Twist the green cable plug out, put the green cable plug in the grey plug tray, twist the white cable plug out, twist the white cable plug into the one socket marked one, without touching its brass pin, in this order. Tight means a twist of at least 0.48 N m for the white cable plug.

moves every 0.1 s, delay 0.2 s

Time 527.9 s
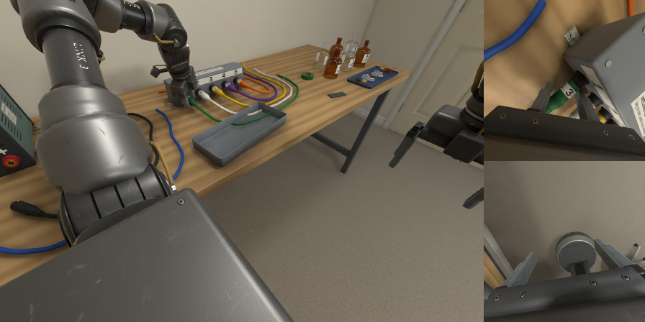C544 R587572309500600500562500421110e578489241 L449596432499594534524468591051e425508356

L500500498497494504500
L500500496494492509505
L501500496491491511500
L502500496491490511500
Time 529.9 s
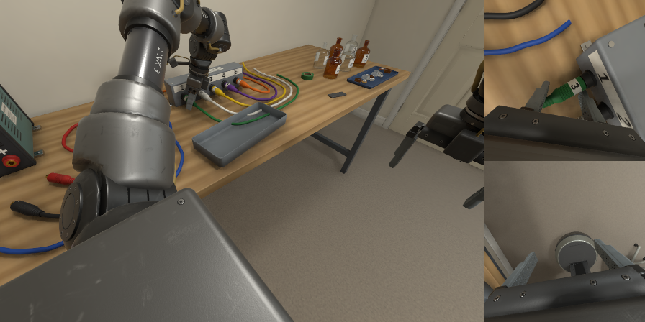C544 R587572309500600500562500421110e578489241 L450597429464593503504498600056e463510367

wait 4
L499499501502494501500
L498499500503492502500
L498498500504491502500
L498498501505491502500
L498497501507491502500
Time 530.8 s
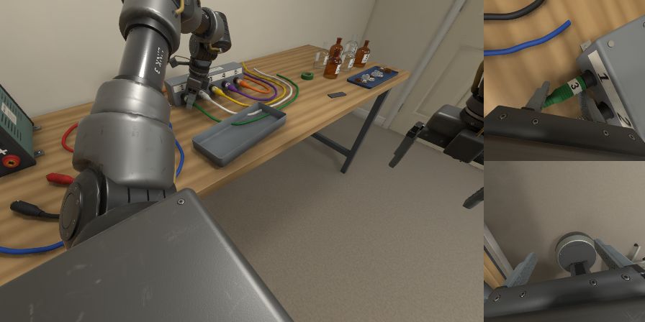C545 R587572309500600500562500421110e578489241 L450597429463593504504498600055e463509367

L498497501508491501500
hold
L498496501509491502500
L498496501509491502500
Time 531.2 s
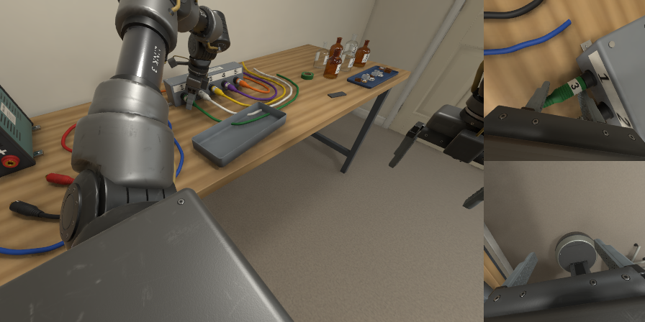C545 R587572309500600500562500421110e578489241 L450597428465594504503496600055e460509366

L498496501510490502500
L498496501510490502500
L498496501510490501500
L498496501509490501500
